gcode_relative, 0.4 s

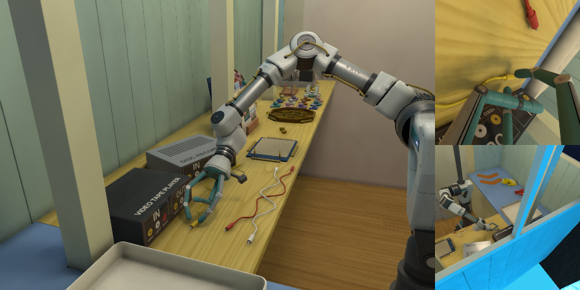R 606 140 14, 10 80 -59, 7 58 81, 49, tips 0 52 156, 17 10 199, -17 10 199. Camera 237 888 553, 35 -87 -36, -93 -36 -3

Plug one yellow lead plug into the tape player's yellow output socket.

G91 G1 X-0.5 Y-0.3 Z-5.6
